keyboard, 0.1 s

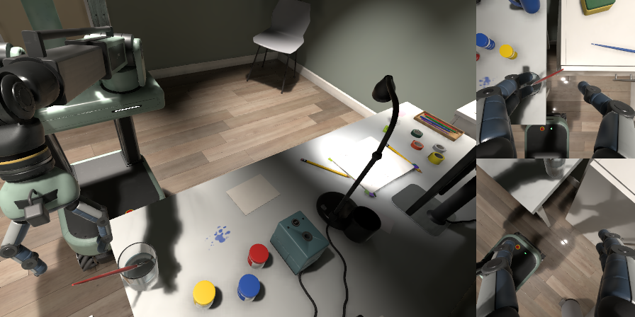R -423 463 299, 42 90 -10, -21 -1 -98, 126, tips 0 -75 146, 12 74 147, -12 74 147. L -216 421 178, 22 91 -35, -86 1 -51, 70, tips 0 44 144, 12 -43 145, -12 -43 145. Camera 1392, 9 70 71, 99 -12 0

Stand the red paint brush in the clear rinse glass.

L> r6 w17 x1
